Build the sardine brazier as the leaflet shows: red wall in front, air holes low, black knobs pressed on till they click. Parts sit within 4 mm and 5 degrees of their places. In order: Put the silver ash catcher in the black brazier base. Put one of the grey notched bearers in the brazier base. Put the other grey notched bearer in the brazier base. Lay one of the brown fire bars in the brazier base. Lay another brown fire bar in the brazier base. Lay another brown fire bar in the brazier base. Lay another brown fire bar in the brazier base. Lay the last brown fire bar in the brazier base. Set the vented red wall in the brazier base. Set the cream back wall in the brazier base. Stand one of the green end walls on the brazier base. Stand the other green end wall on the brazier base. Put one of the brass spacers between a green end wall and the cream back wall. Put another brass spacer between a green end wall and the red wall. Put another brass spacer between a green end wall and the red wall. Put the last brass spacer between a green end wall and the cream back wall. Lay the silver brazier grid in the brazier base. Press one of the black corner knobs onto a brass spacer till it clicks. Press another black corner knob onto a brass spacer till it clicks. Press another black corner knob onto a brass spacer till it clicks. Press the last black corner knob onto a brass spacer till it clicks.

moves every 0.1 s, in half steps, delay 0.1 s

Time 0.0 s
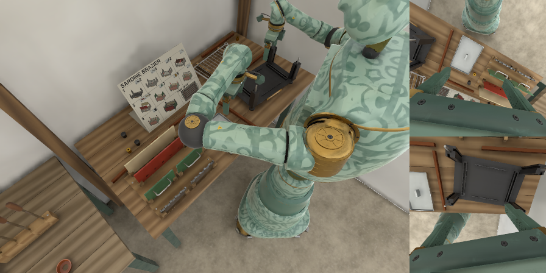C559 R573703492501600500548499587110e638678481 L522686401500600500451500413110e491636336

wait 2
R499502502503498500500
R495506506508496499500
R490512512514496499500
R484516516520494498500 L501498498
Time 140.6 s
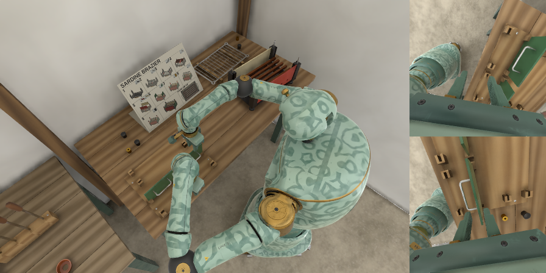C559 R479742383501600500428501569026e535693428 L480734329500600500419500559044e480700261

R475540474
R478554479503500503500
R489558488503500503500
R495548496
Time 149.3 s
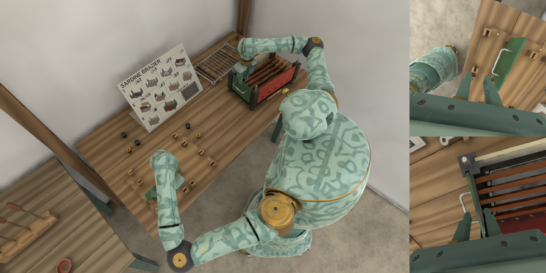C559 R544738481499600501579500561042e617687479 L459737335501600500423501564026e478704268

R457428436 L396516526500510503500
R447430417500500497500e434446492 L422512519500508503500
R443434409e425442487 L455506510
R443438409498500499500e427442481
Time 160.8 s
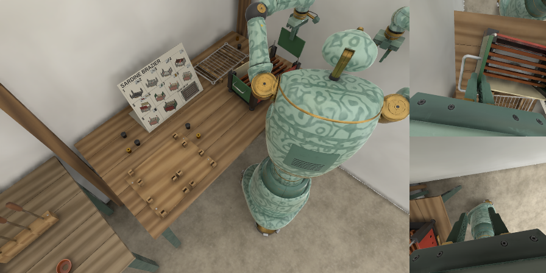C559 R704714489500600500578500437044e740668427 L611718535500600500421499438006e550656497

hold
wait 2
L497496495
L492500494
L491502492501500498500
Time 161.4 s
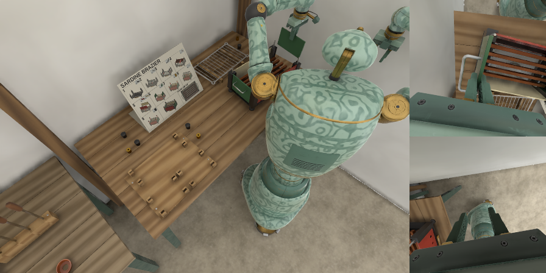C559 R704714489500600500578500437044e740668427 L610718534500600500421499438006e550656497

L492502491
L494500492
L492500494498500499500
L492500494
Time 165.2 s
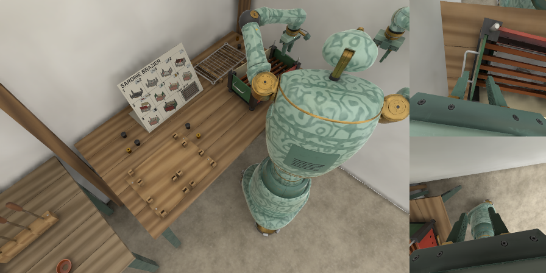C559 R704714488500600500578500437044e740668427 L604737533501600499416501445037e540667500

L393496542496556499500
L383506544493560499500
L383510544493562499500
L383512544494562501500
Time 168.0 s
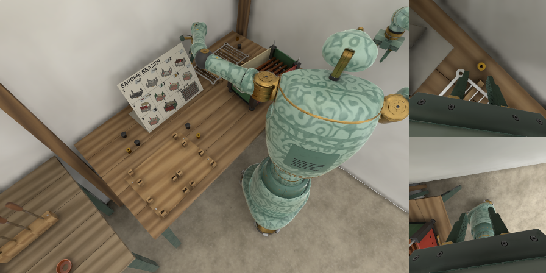C559 R704714488500600500578500437044e740668427 L471761549475597506524500597037e494697475

L487544515
L482558516
L483560512
L485552506
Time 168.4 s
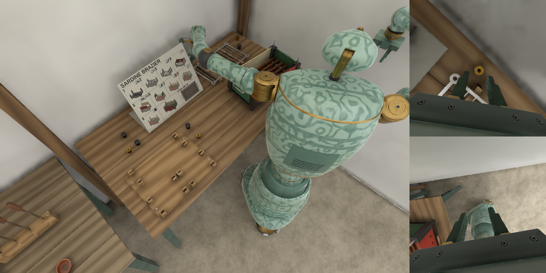C559 R704714488500600500578500437044e740668427 L469769551475597506524500597037e498700480

L490538502
L494520501
hold
hold
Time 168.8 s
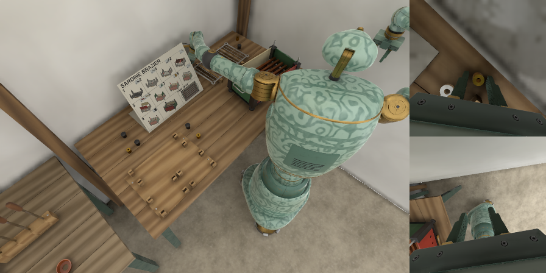C559 R704714488500600500578500437044e740668427 L466777552475597506524500597037e502705483

hold
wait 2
L502500501
hold
hold
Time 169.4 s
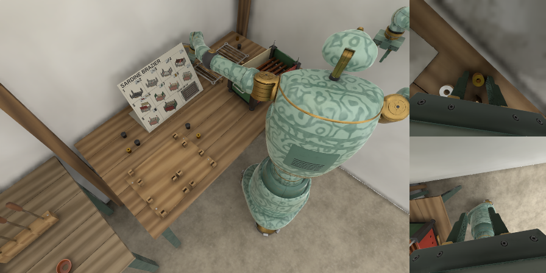C559 R704714488500600500578500437044e740668427 L466777552475597506524500597037e502705483

hold
L500498500499500502463
hold
L501500498500500500500
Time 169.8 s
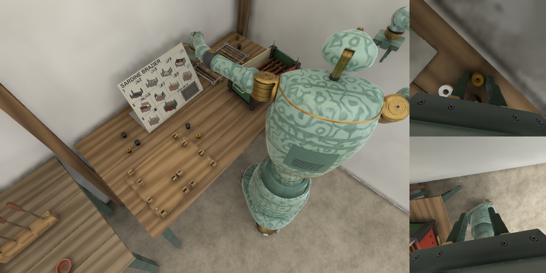C559 R704714488500600500578500437044e740668427 L467777553475597506524501597021e503705484

hold
L500494497
L506468499500506500500
L518438500500514500500
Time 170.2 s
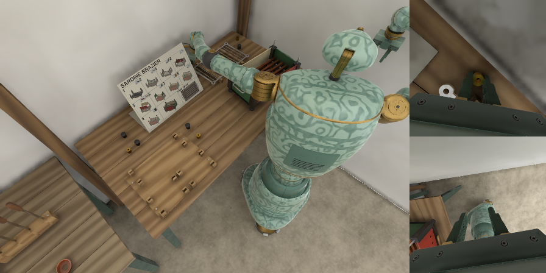C559 R704714488500600500578500437044e740668427 L467777552475597506524500597021e502705483

L548418498500522500500
L578410497500528500500
L600416495500532500500
L614426493498532499500e486470486
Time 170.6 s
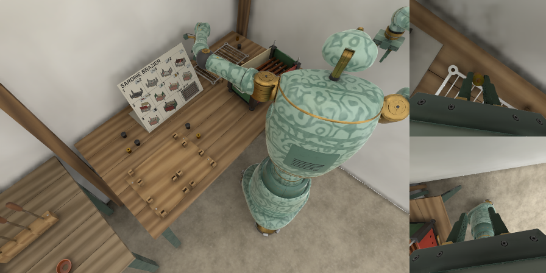C559 R704714488500600500578500437044e740668427 L478760552475596511540500592021e495698477

L624436494498534499500
L627442493498534499500
L629450492498534499500
L632452494498532499500
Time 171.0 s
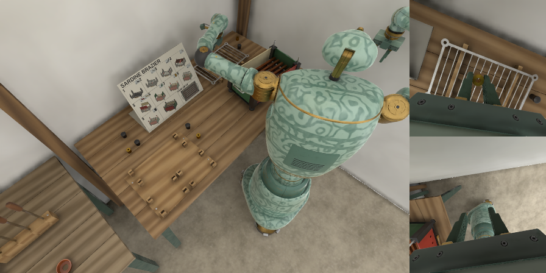C559 R704714488500600500578500437044e740668427 L503747552479596516561500579021e494693474

L633456493498532499500
L636458493498534499500
L636460493498534499500
L636462493500534500500e547474544
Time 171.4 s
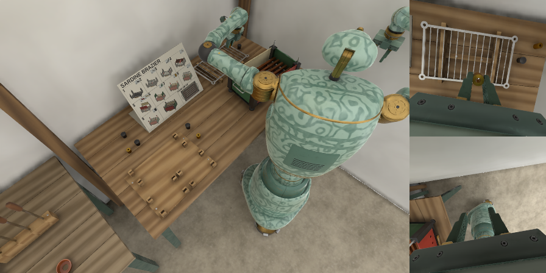C559 R704714488500600500578500437044e740668427 L534738551484597520580501561021e501690483

L636462493500534500500
L634462491500532500500
L634466491498532499500
L633468493500534500500
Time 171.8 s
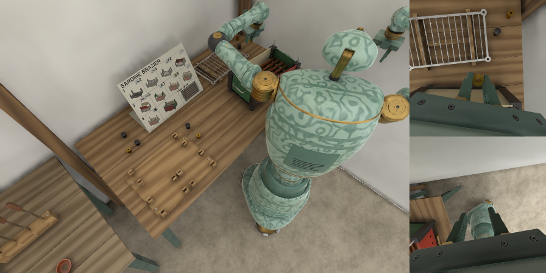C559 R704714488500600500578500437044e740668427 L562730550489597523592501540021e513684492

L633470493500534500500
L630474490501532498500
L609488491500526497500
L578500494501520498500
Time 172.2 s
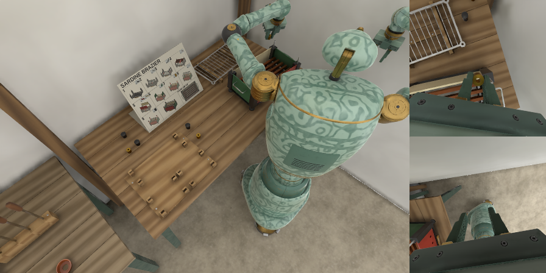C559 R704714488500600500578500437044e740668427 L585726549494597525598501521021e526682499

L541506497
L514502499500504500500
hold
hold
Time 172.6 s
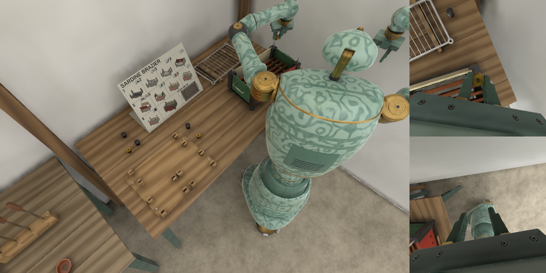C559 R704714488500600500578500437044e740668427 L593727549496597525599501514021e533682502

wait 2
L498500499
L496504499501500498500
L494508501
L493510502
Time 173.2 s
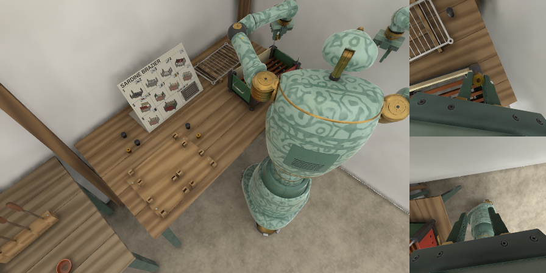C559 R704714488500600500578500437044e740668427 L593727549496597526599500514021e533683502

L496510502
L498510499
L498510499
L498510499
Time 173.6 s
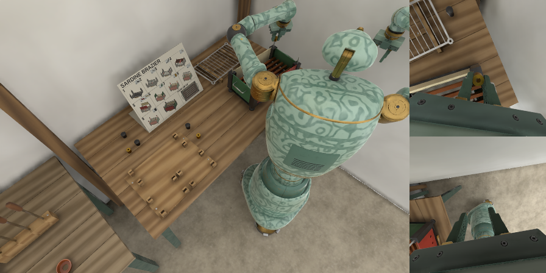C559 R704714488500600500578500437044e740668427 L592730549496597526599500514021e532684502

L500510500
hold
hold
L500500497
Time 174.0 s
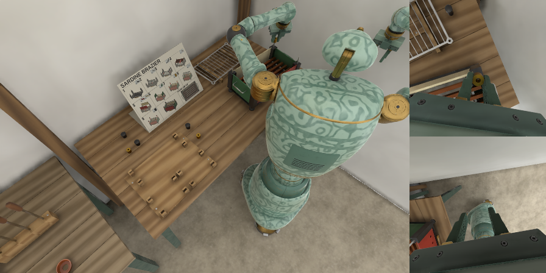C559 R704714488500600500578500437044e740668427 L592732550496597526599500514021e532685502

hold
L498502499
L500520500
L501542498
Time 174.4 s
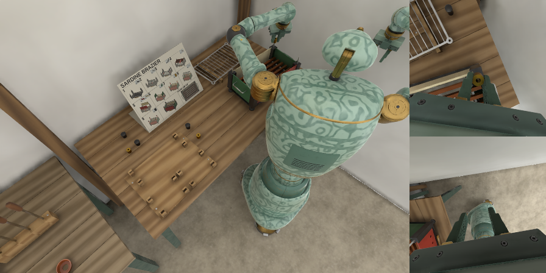C559 R704714488500600500578500437044e740668427 L592732549496597526599500514021e531686502

L500546497
L500536497
L498518499
hold
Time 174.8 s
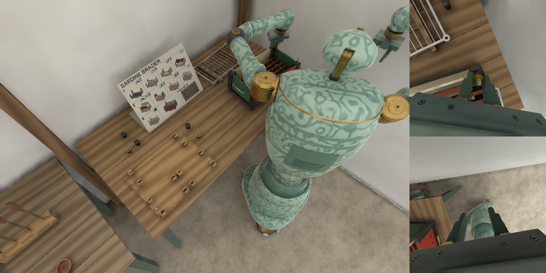C559 R704714488500600500578500437044e740668427 L592741549496596526599500514021e531690502

hold
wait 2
L500500500500500500513
hold
hold
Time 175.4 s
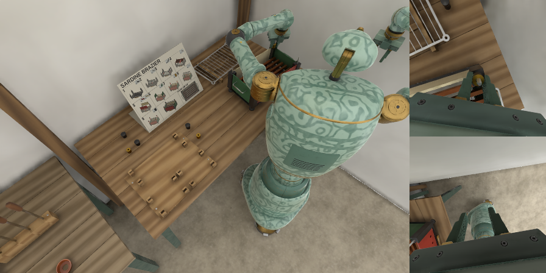C559 R704714488500600500578500437044e740668427 L592741549496596526599500514033e531691502

hold
L500494497
L500478497
L498458499
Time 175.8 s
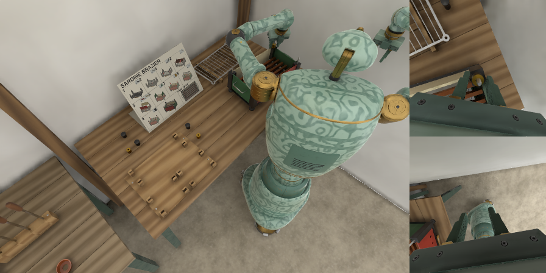C559 R704714488500600500578500437044e740668427 L592740549496597526599500514034e531690502

L500436500
L499426502497500500510
L492442525483500499500
L485476547468500497500
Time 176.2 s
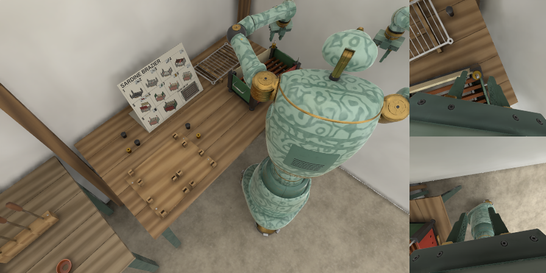C559 R704714488500600500578500437044e740668427 L592727550497597524599500514044e532684502

L485520547463500495500
L489548532468500495500
L494538513483500496500
L497516503
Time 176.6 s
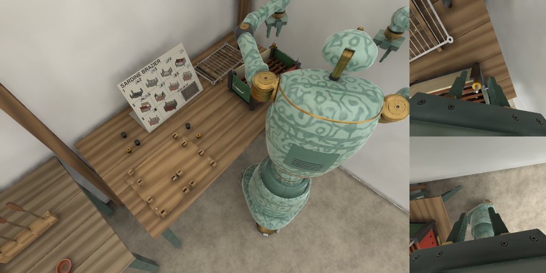C559 R704714489500600500578500437044e740668427 L589732558500600500599500514044e541685504

hold
hold
hold
B499501505
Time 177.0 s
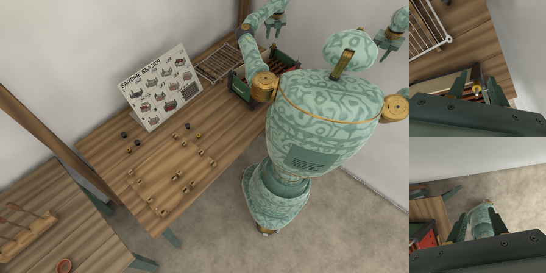C559 R704714488500600500578500437044e740668427 L589733559501600500599499514044e542687505

B497504514
B494507526
L496498499500500500500 B491509536
B488511546
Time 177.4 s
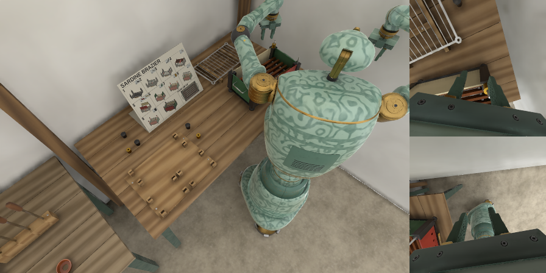C559 R694714493500600500582500442044e735668434 L575733556500600500598500520044e532687499

B486513554
B484515562
B482517569
B481519575
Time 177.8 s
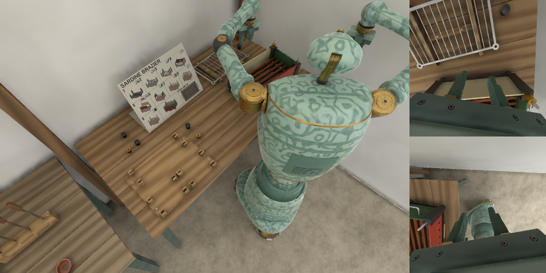C559 R672714501500600500589500455044e723668445 L545733545500600500594500534044e514687485

L498498496 B480520579
B479520583
B478520585
B478520585
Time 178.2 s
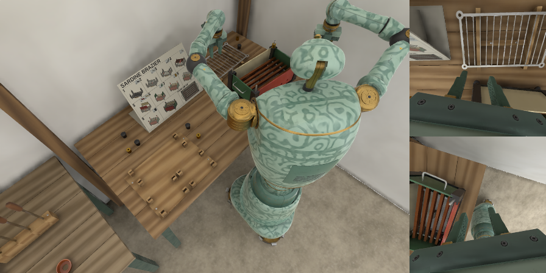C559 R635714506500600500597500477044e698668463 L501733519500600500583500555044e486687456

B478520582
B479519579
B480518576
B482517571
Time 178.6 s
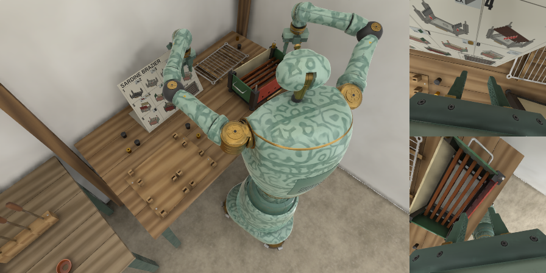C559 R598714502500600500600500500044e668668476 L464733484500600500568500573044e464687417

B484516564
B486514556
B488512548
B491510538
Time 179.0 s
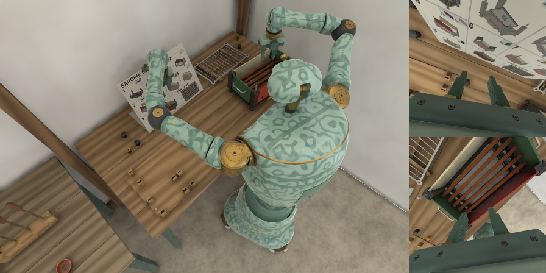C559 R568714492500600500598500519044e639668481 L441733449500600500553499585044e452687379

B493507528
B496504517
B498502508
B500503507
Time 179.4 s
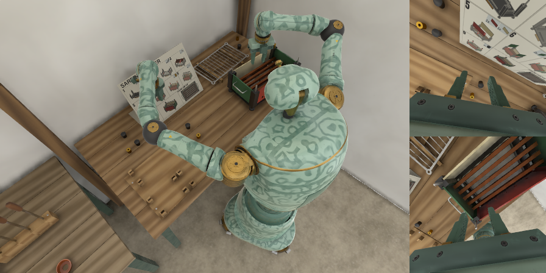C559 R560714488500600500597500525044e631668481 L435733437500600500548500588044e450687368

B501505514
B502509526
B502512536
B502516545
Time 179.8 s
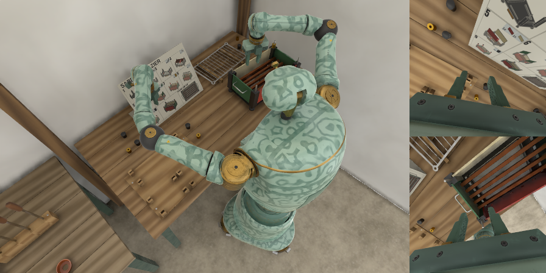C559 R551714486500600500595500530044e624668482 L429733429500600500543500590044e448687362

B503519554
B503521562
B503524570
B503526575
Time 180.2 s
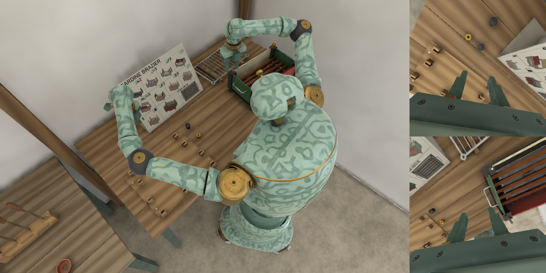C559 R523714475500600500589500545044e598668483 L412733399500600500528500596044e442686338

B503527579
B503528582
B503529583
B503530584
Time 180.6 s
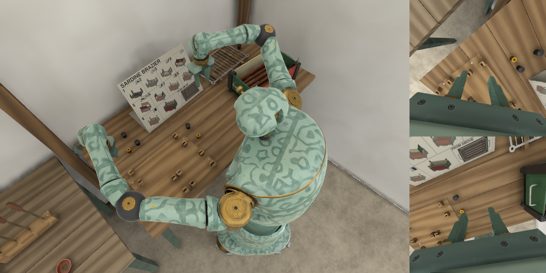C559 R487714452500600500577500564044e560668477 L396733352500600500505500600044e440687301

B503529584
B503528581
B503526577
B503525572
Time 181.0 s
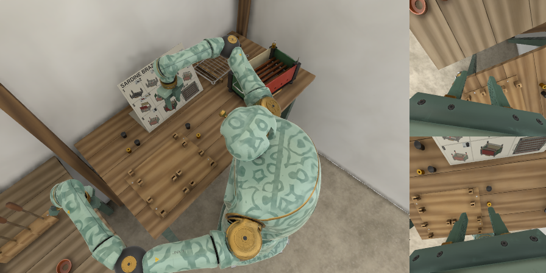C559 R457714420500600500559500580044e521668461 L392733301500600500482500598044e446687262

B503523566
B503520559
B503517550
B502514541
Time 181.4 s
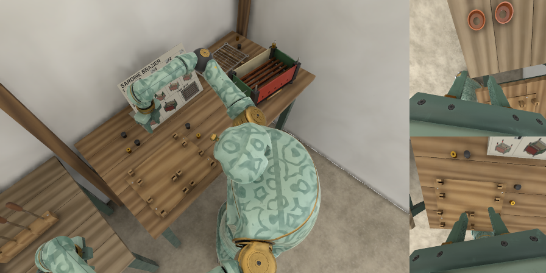C559 R439714390500600500543499590044e493668442 L397733262500600501464499593044e459687232

B502511531
B501507521
B501504511
hold
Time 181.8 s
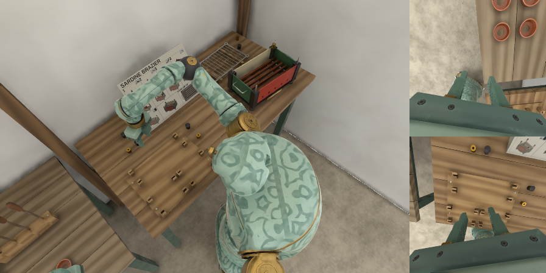C559 R433714376500600500536500593044e481668431 L402733245500600501456499590044e467687219

hold
hold
hold
R485518509500492500500
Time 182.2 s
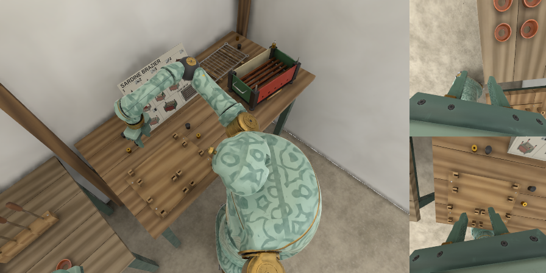C559 R432714376500600500536500593044e480668430 L402733245500600500456500590044e467687218

R467540522500484500500
R448564532500474500500
R435576537499468502500
R430586541499464502500
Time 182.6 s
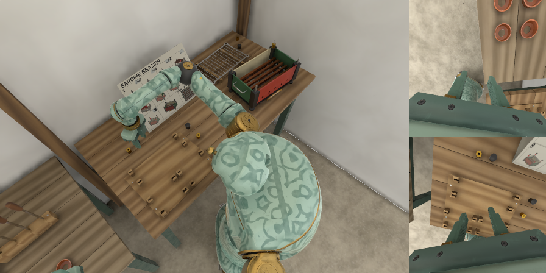C559 R423726382501600500520500598044e476677430 L402733245500600500456500590044e467687218

R427588544500464503500
R426588543500464503500
R426588543500464503500
R426588543500464503500
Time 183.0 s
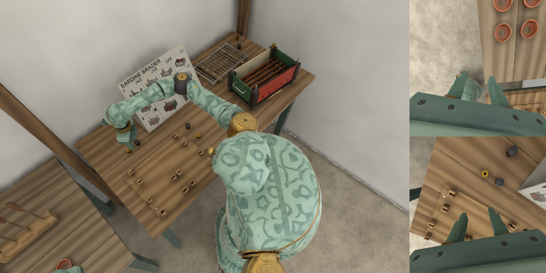C559 R409742390501600500497500600044e472687427 L402733245500600500456500590044e467687218

R430582541500466503500
R441568534500472503500
R457550524502478504500
R476526514
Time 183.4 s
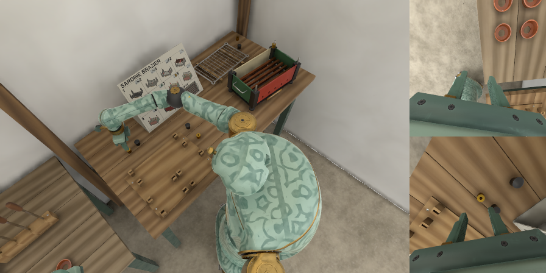C559 R396758397501600499476501597044e466698419 L402733245500600500456500590044e467687218

hold
hold
hold
R501498498500500500500
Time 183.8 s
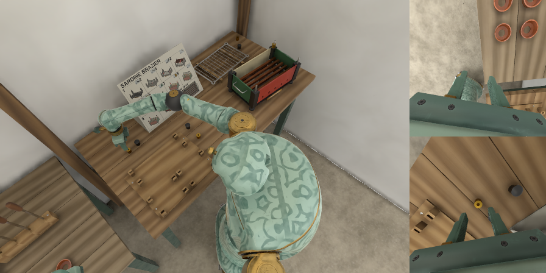C559 R394761399500600500472500596044e464700417 L402733245500600500456500590044e467687218

hold
R500512500
R499536502
R499556502
R500566503
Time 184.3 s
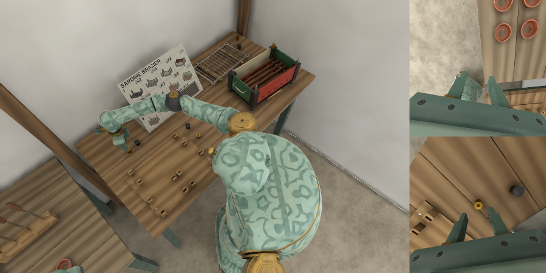C559 R394764399500600500472500596044e464701416 L402733245500600500456500590044e467687218

R502560501
R500548500
R500528500
R500512500
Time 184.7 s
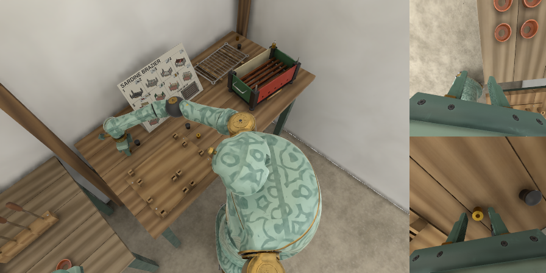C559 R394776399500600500472500596044e463708414 L402733245500600500456500590044e467687218

hold
hold
hold
R503498500500498500460
R503498500500498500460
